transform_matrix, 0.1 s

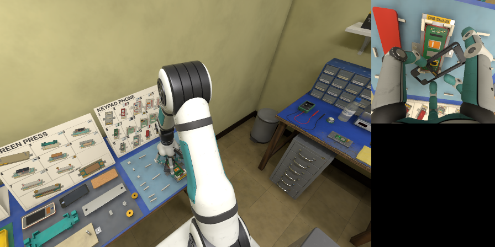R 509 -132 58, 0 -2 -100, 67 74 -2, 49, tips 0 -34 135, 89 -29 145, 18 26 134, -19 26 134, -99 -32 141. Base. Camera 9 137 850, 58 -43 -69, -60 -80 0
matrix: -0.739 0.673 -0.003 0.509 0.673 0.739 -0.023 -0.132 -0.013 -0.019 -1.000 0.058; gripper: 0.049; thumb: 0.000 -0.034 0.135; index: 0.089 -0.029 0.145; middle: 0.018 0.026 0.134; ring: -0.019 0.026 0.134; little: -0.099 -0.032 0.141
base: 0.000 0.000 0.000

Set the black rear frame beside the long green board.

matrix: -0.943 0.331 -0.006 0.499 0.331 0.943 -0.027 -0.134 -0.003 -0.028 -1.000 0.053; gripper: 0.034; thumb: 0.000 -0.028 0.132; index: 0.090 -0.029 0.145; middle: 0.019 0.022 0.133; ring: -0.019 0.022 0.132; little: -0.100 -0.032 0.140
